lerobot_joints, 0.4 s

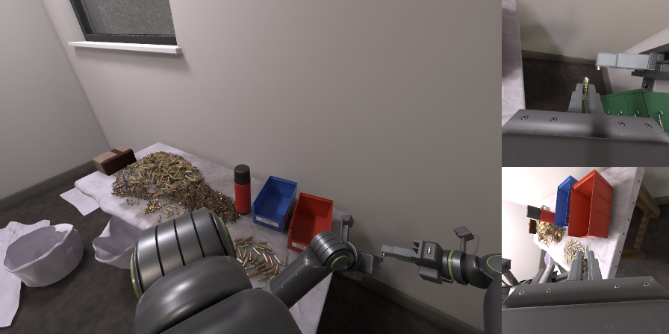R joints 56 -17 44 50 -85 -15, 581 195 248, -19 79 -58, 58 -39 -72, 7. L joints 4 1 124 11 -77 32, 527 194 220, 76 -19 -62, 21 -82 53, 9. Torso joints 582. Camera 95 80 761, 37 73 -57, 89 -45 0
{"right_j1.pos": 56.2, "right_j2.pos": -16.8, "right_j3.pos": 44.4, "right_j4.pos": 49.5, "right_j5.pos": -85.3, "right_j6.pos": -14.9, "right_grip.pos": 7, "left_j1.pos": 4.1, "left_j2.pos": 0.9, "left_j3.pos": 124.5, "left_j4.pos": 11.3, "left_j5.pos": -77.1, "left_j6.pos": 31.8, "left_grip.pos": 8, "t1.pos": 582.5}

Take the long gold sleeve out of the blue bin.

{"right_j1.pos": 54.0, "right_j2.pos": -17.1, "right_j3.pos": 47.3, "right_j4.pos": 48.5, "right_j5.pos": -86.9, "right_j6.pos": -14.7, "right_grip.pos": 0, "left_j1.pos": 4.2, "left_j2.pos": -4.0, "left_j3.pos": 124.3, "left_j4.pos": 8.5, "left_j5.pos": -77.2, "left_j6.pos": 28.6, "left_grip.pos": 0, "t1.pos": 582.5}
